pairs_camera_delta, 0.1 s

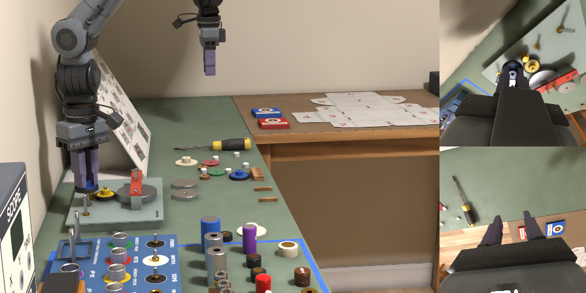R -29 -219 2043, 2 96 27, -9 -27 96, 46. L -267 66 1434, 2 96 27, 70 -20 68, 17. Base. Camera 526, -2 -96 -27

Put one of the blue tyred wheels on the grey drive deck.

R: position x=+0 y=+0 z=+0 | L: position x=+1 y=+1 z=+0 grip=-17
